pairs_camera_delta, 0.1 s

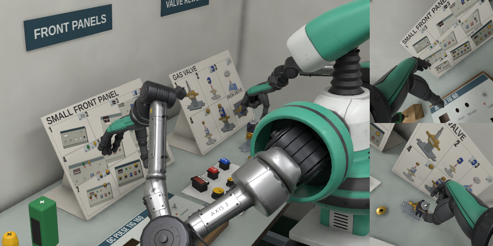R 243 -29 1697, -6 91 41, -84 -27 47, 33, tips 15 13 124, 15 80 125, 6 44 74, -10 40 66, -21 39 59. L -139 82 1198, -4 91 41, 78 28 -56, 96, tips 15 12 123, 21 -106 124, 4 -106 125, -13 -107 122, -28 -104 102. Base. Camera 779, 4 -91 -41

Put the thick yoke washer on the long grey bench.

R: position x=+0 y=+6 z=+3 rotation rx=+0.0 ry=+0.1 rz=+0.0 grip=-5 thumb thumb_x=+0 thumb_y=+6 thumb_z=+0 index index_x=+0 index_y=-6 index_z=+0 middle middle_x=+0 middle_y=+0 middle_z=-1 ring ring_x=+0 ring_y=+0 ring_z=+0 little little_x=+0 little_y=+0 little_z=+0 | L: position x=+0 y=+0 z=+0 | base forward=+0 left=+0 turn_left=+0.0
